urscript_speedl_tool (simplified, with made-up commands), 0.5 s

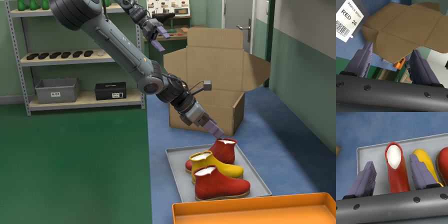R 131 508 1041, 68 72 13, 19 0 -98, 62. L -32 372 1685, 58 53 -62, 36 -85 -39, 68. Base. Camera 653, -1 39 92, 100 4 0

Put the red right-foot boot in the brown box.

right: speedl(in_tool([-0.039, 0.002, 0.086, -0.02, 0.00, 0.02]), a=5)
right: rq_move(87)
left: speedl(in_tool([0.000, 0.000, 0.000, 0.00, 0.00, 0.00]), a=5)
left: rq_move(71)
set_base([0.000, 0.000, 0.000])
